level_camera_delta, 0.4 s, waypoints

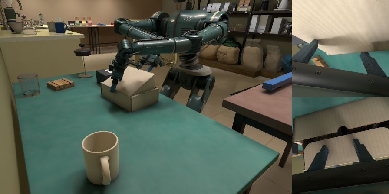R -27 281 941, -52 70 -49, 68 0 -73, 60. L -148 298 856, -32 83 45, -8 45 -89, 101. Base. Camera 397, 1 40 92, 100 -2 0

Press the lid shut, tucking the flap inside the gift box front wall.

R497505496499500500500 L501504502500500499499 B500500500
